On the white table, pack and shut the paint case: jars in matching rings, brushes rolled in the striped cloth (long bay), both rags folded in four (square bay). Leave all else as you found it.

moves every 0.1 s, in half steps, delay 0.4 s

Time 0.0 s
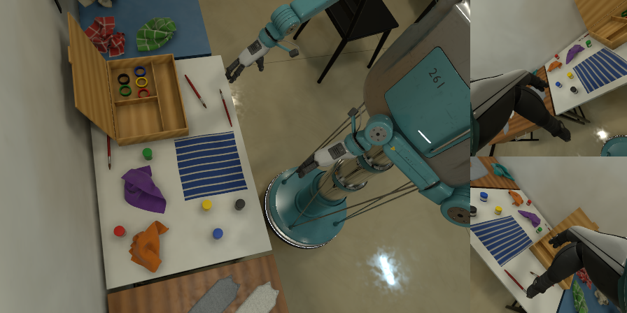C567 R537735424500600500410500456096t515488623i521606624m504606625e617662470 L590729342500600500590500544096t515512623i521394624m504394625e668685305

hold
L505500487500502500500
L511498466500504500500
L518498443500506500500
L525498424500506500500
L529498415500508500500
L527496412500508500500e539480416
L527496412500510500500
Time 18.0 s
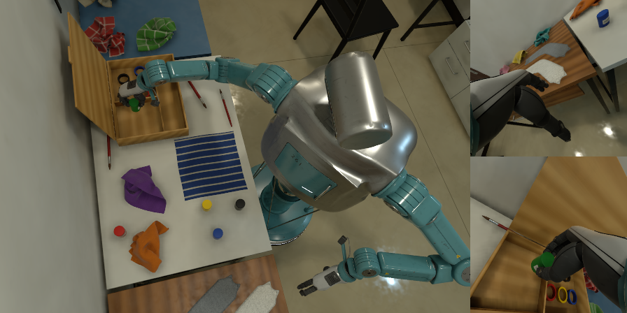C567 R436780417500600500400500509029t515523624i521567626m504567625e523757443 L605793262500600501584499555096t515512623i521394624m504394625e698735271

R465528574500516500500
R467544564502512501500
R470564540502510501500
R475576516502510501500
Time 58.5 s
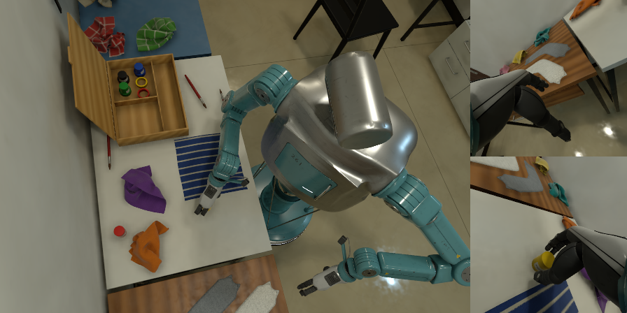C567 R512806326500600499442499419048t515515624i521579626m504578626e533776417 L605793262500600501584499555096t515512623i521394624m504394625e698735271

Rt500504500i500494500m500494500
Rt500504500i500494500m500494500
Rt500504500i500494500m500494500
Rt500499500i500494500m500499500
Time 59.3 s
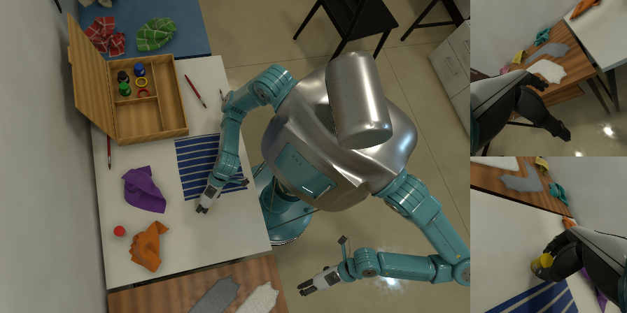C567 R512806326500600499442499419032t515521625i521567626m504567626e533776417 L605793262500600501584499555096t515512623i521394624m504394625e698735271

Rt501514497i499492498m500494498
hold
hold
Ri500492498
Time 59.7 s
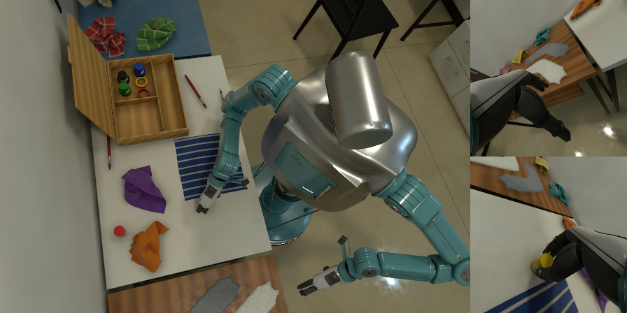C567 R512806326500600500442500419030t515522624i521567625m504567626e533776417 L605793262500600501584499555096t515512623i521394624m504394625e698735271

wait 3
R497476497
R493450497
R481430504
R466426517
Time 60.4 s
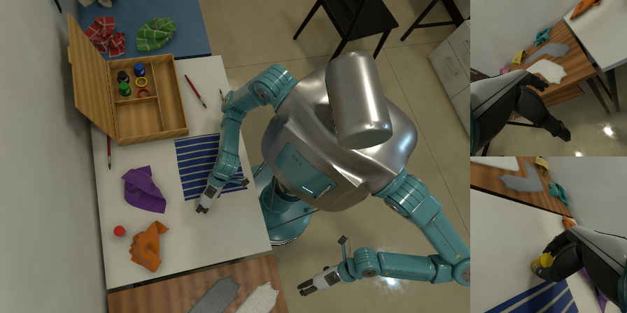C567 R512806326500600499442500419029t516522624i521566626m504567626e533776417 L605793262500600501584499555096t515512623i521394624m504394625e698735271

R446440535500510500500t500514497i499491498
R433462551500520500500t500515497
R427478562501526498500
R424484565502526501500
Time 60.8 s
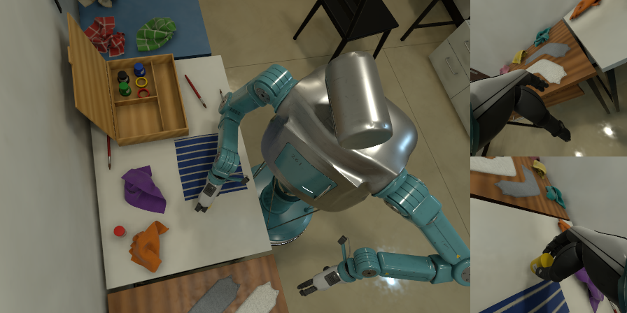C567 R508794327500600499442499419029t516522624i521566626m504567626e528776414 L605793262500600501584499555096t515512623i521394624m504394625e698735271

R422488564502524501500
R422488564502522501500
R424490565500522500500
R424490565500522500500
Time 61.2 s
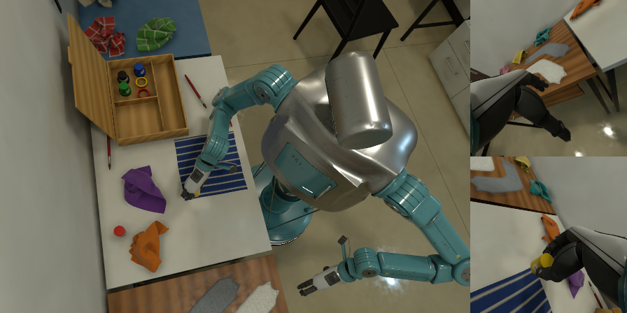C567 R493787339500600499429500429029t515522624i521566626m504567626e524772421 L605793262500600501584499555096t515512623i521394624m504394625e698735271

R425490567502522501500
R428490569502522501500
R435492576502520501500
R439494580500520500500
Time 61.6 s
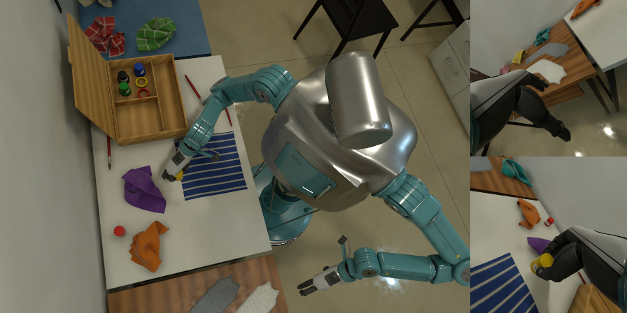C567 R477785353501600500419500442029t515522624i521566626m504567626e522767428 L605793262500600501584499555096t515512623i521394624m504394625e698735271

R446496584500518500500
R452496586501514503500
R457498590501510503500
R462500594502508501500
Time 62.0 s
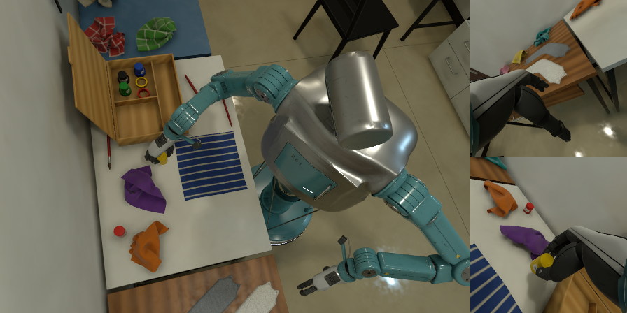C567 R465784367501600500412501453029t515522624i521566626m504567626e523764434 L605793262500600501584499555096t515512623i521394624m504394625e698735271

R467500597500508500500
R470502595500508500500
R473502597502508501500
R476502596502508501500
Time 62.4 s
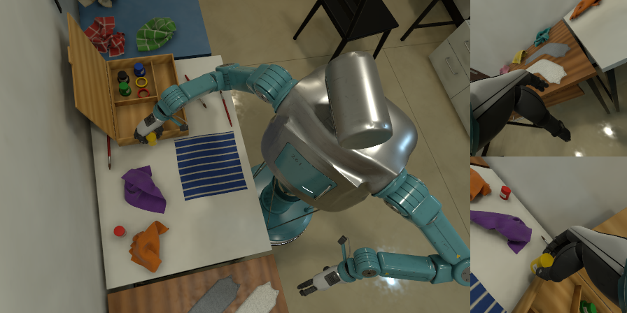C567 R455783385500600500408500461029t515522624i521566626m504567626e527761441 L605793262500600501584499555096t515512623i521394624m504394625e698735271

R478502596502506501500
R477504598500506500500
R477504598500508500500
R475502598502508501500
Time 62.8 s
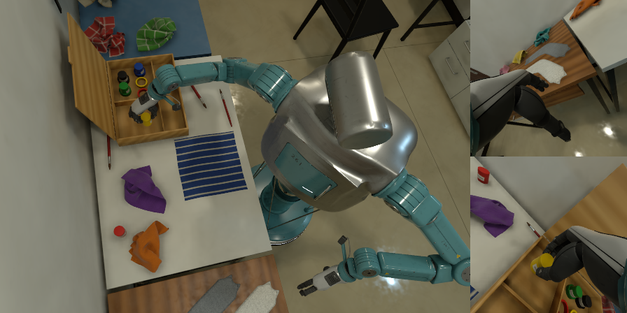C567 R448783406500600500406500466029t515522624i521566626m504567626e532759446 L605793262500600501584499555096t515512623i521394624m504394625e698735271

R475504598502508501500
R475506598500508500500
R478510596500508500500
R477518592502508501500
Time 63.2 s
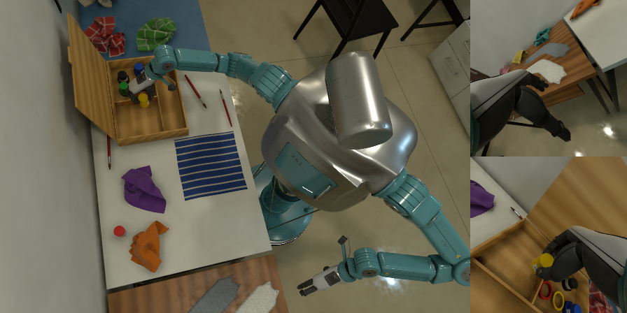C567 R443784429500600500404500472029t515522624i521566626m504567626e533756450 L605793262500600501584499555096t515512623i521394624m504394625e698735271

R479538576
R482556557
R488562532
R494552510
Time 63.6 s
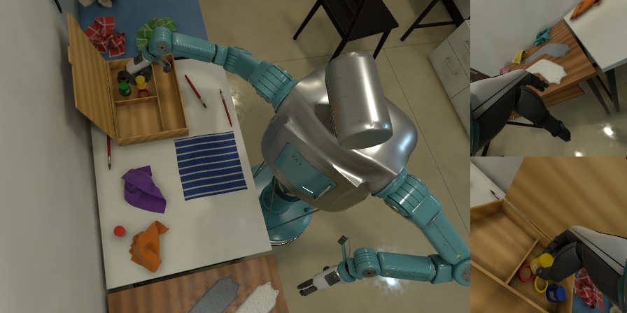C567 R438786449500600499403500477029t515522624i521566626m504567626e531752452 L605793262500600501584499555096t515512623i521394624m504394625e698735271

R497530501
Rt501513498i500493498
Rt501510498i500494498m500495499
hold
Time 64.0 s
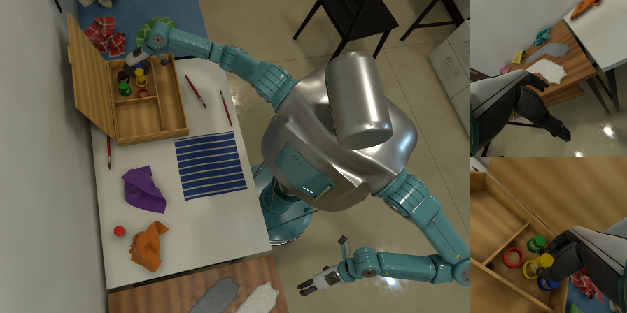C567 R435797457500600500402500478029t515522624i521566626m504567626e528753450 L605793262500600501584499555096t515512623i521394624m504394625e698735271

Rt501511498
hold
R500504500
R501508498
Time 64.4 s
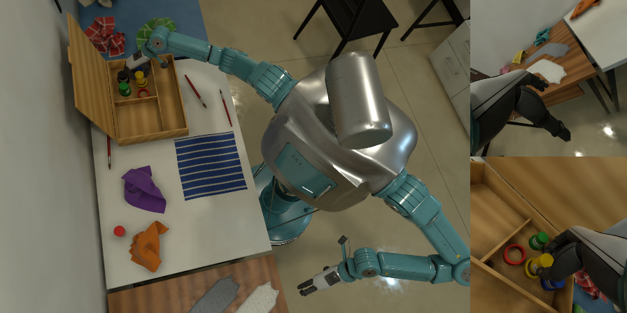C567 R435799457500600500402500478030t515522625i521566625m504567626e528753449 L605793262500600501584499555096t515512623i521394624m504394625e698735271

R503510499
R502510501
R500512500
R500512500
